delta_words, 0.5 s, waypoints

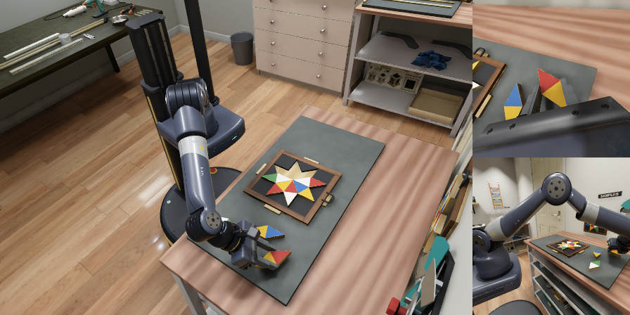R 15 792 430, 70 72 -2, -3 -1 -100, 40. Base. Camera 845, -7 69 72, 99 10 0

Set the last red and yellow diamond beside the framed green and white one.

R right 10 up 43 away 55 tipaway 4 cw 19 tipright 3 close 8 B500500500
